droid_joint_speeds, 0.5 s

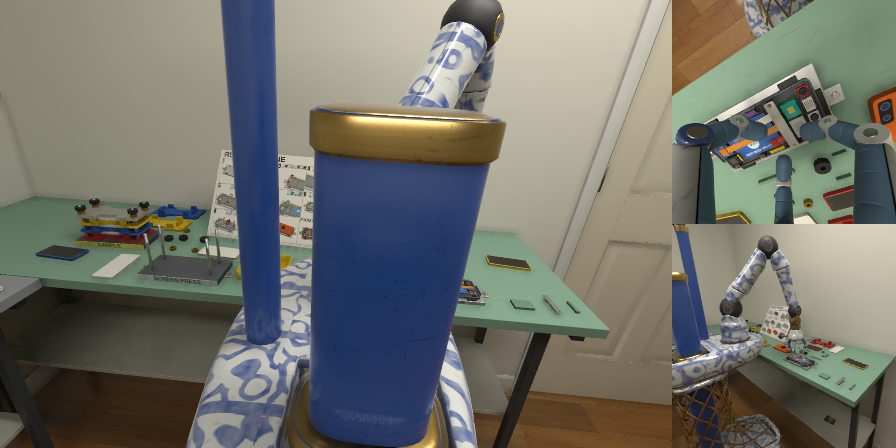R joints 42 32 9 133 -19 16 -48, 335 -188 46, 0 -1 -100, 85 53 0, 38, tips 0 -27 133, 23 13 133, -23 13 132. Torso joints 590. Base. Camera -432 29 504, 92 6 -40, 9 -100 5

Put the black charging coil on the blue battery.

[-0.61, -0.19, 0.06, 0.26, -0.05, -0.07, 0.29, 0.66, 0.000, 0.000, 0.000, 0.000, 0.000, 0.000, 0.000, 0.000, 0.000, 0.000, 0.000, 0.000, 0.000]
